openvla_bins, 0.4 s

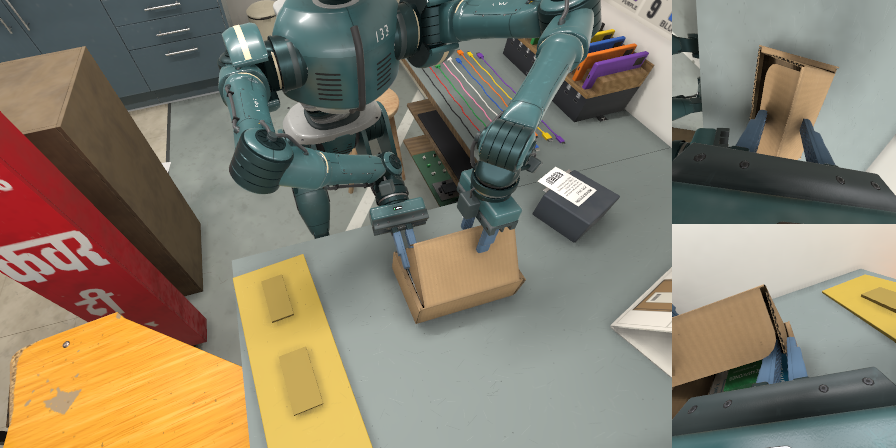R 148 74 710, 21 93 -31, -97 22 0, 10. L 260 20 670, 9 63 77, 26 73 -63, 47. Base. Camera 724, -7 -58 -81

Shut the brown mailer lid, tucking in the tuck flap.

119 91 140 128 128 128 24 128 128 128 128 128 128 108 128 128 128
